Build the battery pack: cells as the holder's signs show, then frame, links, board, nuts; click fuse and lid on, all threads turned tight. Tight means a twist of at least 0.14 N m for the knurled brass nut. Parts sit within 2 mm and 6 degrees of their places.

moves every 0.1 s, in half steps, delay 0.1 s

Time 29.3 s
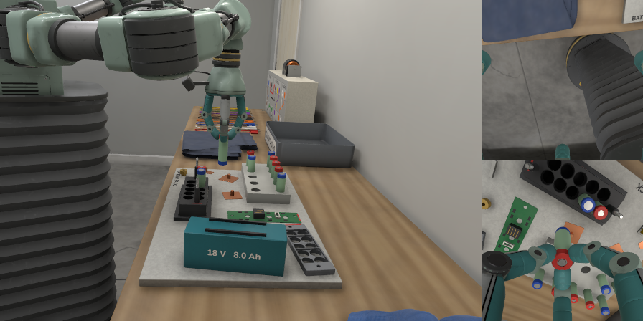C518 R490552450501600500495500600015t500484645i513507645m487507646e471504385 L446514554500600500547500412142t500582647i571459647m429459647e394470600

R444548486e486516476
R470566493499498503500i479487486
R488568499
R496550500
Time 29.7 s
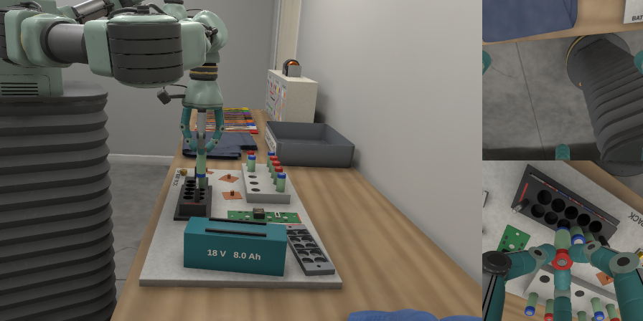C518 R480561448500600500494500600015t500484645i513507645m487507646e467506379 L446515554500600500547500412142t500582647i571459647m429459647e395470600

R498526501
hold
hold
hold
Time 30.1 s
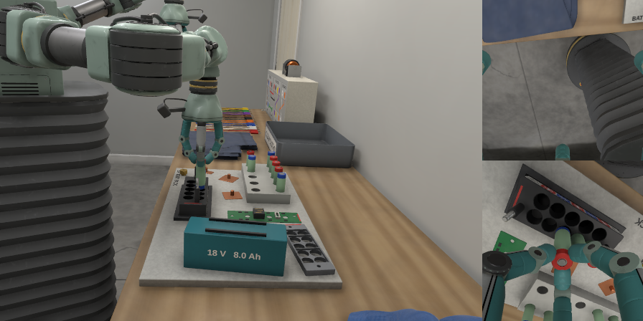C518 R480566448500600500494500600015t500484645i513507645m487507646e466509379 L446515554500600500547500412142t500582647i571459647m429459647e395470600

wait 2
R497498504
R498502505
R498506505
R499510503
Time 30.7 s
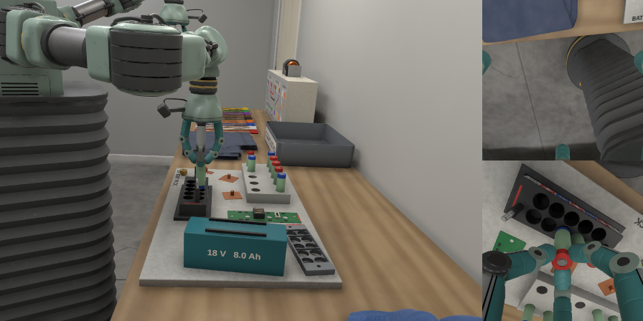C518 R480566448500600500494500600015t500484645i513507645m487507646e467509379 L446515554500600500547500412142t500582647i571459647m429459647e395470600

R498510501
R496510500
R496510500
R496510500
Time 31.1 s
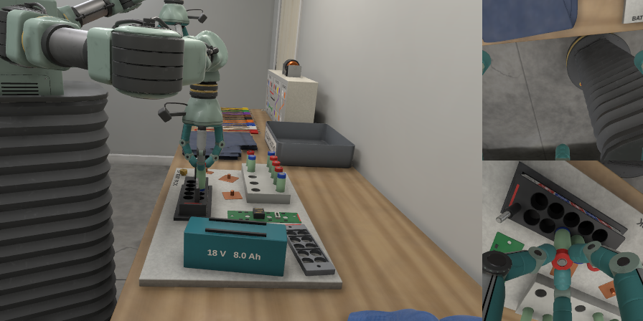C518 R481569448499600500494500600015t500484645i513507645m487507646e467510380 L446515554500600500547500412142t500582647i571459647m429459647e395470600

R498510501
R498510501m521487486
R498510501
R496510502
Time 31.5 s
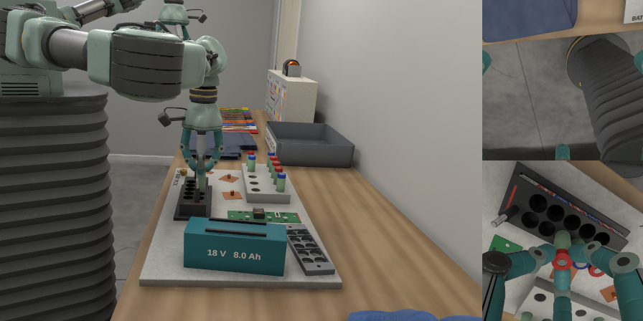C518 R480571448500600500494500600015t500484645i513507645m487507646e467511380 L446515554500600500547500412142t500582647i571459647m429459647e395470600

R496510502
R496510500
R497508499t500509496i489493494m511493494
Rt500500501i499500500m501500500
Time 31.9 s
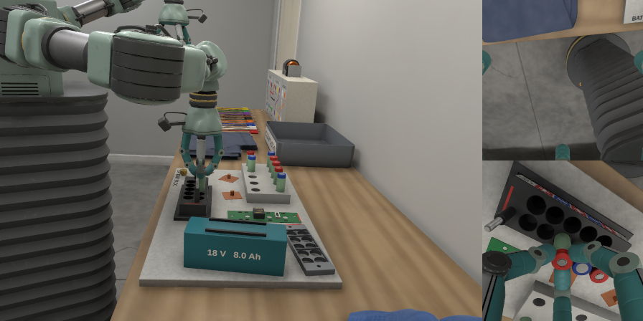C518 R480574448500600500494500600015t500484645i513507645m487507646e467512380 L446515554500600500547500412142t500582647i571459647m429459647e395470600

R498500501t500499500i501501500m499501500
Rt500498500i502501500m498501500
Rt500498499
hold
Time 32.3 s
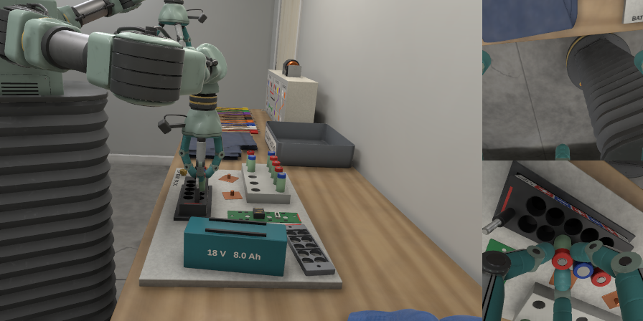C518 R480575448500600500494500600020t500481646i515509646m484509646e466513380 L446515554500600500547500412142t500582647i571459647m429459647e395470600

hold
Rt500501500
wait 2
R501472502t500499500i501501500m498501500
R511450504
R538440510
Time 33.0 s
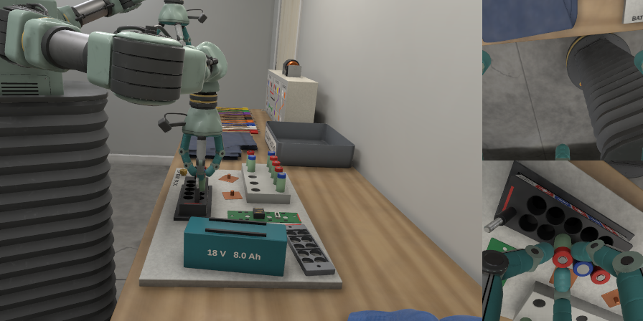C518 R481572448500600500494500600022t500481646i516509646m483509646e466512380 L446515554500600500547500412142t500582647i571459647m429459647e395470600

R568452515t500498500i502501500m498501500
R597472524i503501500m498502500
R614488526t500498500i503502500
R621498527t500498501
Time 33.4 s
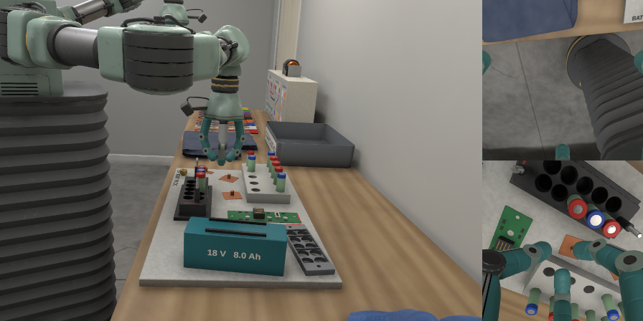C518 R494565451499600500494500600027t500479646i518510646m481511646e470509384 L446514554500600500547500412142t500582647i571459647m429459647e395470600

R620502525
R618506526
R613510524
R590518520
